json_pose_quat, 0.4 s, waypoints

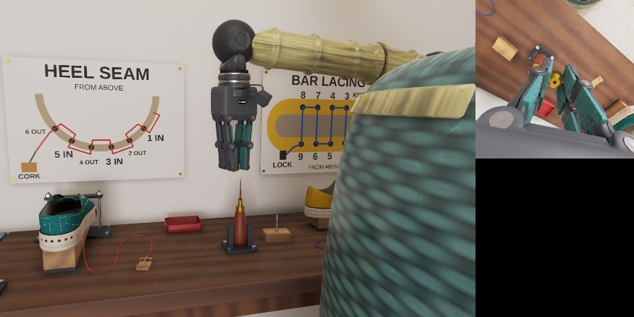R 542 121 205, 0 -1 -100, -32 95 -1, 18. Camera -180 319 315, 95 -27 -14, -27 -96 2
{"arm": {"position": [0.542, 0.121, 0.205], "rotation": [0.001, -0.161, 0.987, -0.006], "gripper": 0.018}}

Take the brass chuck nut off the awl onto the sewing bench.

{"arm": {"position": [0.507, 0.144, 0.155], "rotation": [0.002, 0.169, 0.986, -0.004], "gripper": 0.009}}
